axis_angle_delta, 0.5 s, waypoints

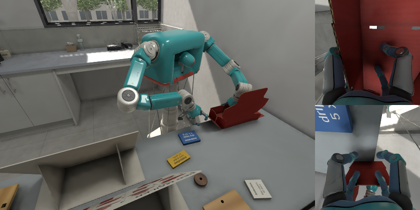R 369 -146 68, 24 52 -82, -42 82 40, 59, tips 0 -36 123, 36 0 123, 0 36 123, -36 0 123. L 432 133 21, -21 12 -97, 91 40 -15, 79, tips 0 47 123, 48 0 123, 0 -46 123, -34 0 122. Base. Camera 687 -786 630, -61 56 -57, 68 74 0

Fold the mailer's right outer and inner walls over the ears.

right position: 2.4 5.4 3.9; rotation: 0.88 0.48 0.00 0.5; gripper: 7.1; thumb: 0.0 -0.5 0.0; index: 0.6 0.0 0.0; middle: 0.0 0.9 0.0; ring: -0.5 0.0 0.0
left position: -0.6 0.1 -1.1; rotation: -0.12 0.99 0.03 2.5; gripper: 7.7; thumb: 0.0 -0.3 0.1; index: -0.1 0.0 0.0; middle: 0.0 0.0 0.0; ring: -0.4 0.0 0.1
base: 0.0 0.0 0.0
